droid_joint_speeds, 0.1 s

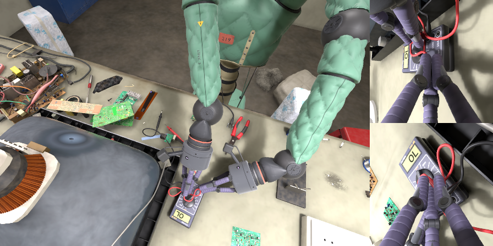R joints -9 78 10 54 -100 19 -60, 806 -3 49, 67 4 -74, -31 -89 -33, 8. L joints 12 86 6 39 65 46 24, 782 45 40, 45 -77 -45, -86 -23 -45, 2. Torso joints 260. Camera 923 6 617, -50 -13 -86, -33 94 4

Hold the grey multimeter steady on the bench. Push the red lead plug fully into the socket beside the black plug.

[0.00, 0.00, 0.00, 0.00, 0.00, 0.00, 0.00, 0.77, 0.00, 0.00, 0.00, 0.00, 0.00, 0.00, 0.00, 1.00, 0.000]
